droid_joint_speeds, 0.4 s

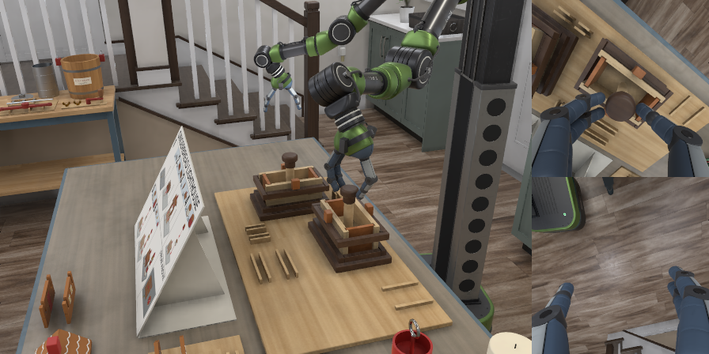R joints 18 38 40 -13 -116 -19, 569 -398 -15, 0 0 -100, 100 0 0, 126, tips 0 -75 146, 12 74 147, -12 74 147. L joints 46 45 58 -37 -98 -100, 481 723 163, 4 -4 -100, -68 73 -6, 41, tips 0 30 145, 12 -29 147, -12 -28 146. Torso joints 813. Base. Camera 680 1739 699, -1 -90 -44, -100 3 -4

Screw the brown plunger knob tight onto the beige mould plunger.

[0.00, 0.00, 0.00, 0.00, 0.00, 0.00, 0.00, 0.000, 0.000, 0.000, 0.000, 0.000, 0.000, 0.000, 0.000, 0.000, 0.06, 0.40, -0.78, 0.36, -0.51, 1.46, 0.67, 0.000, 0.000, 0.000, 0.000, 0.000, 0.000, 0.000, -0.003, 0.000, 0.000, 0.000, 0.000, 0.000]
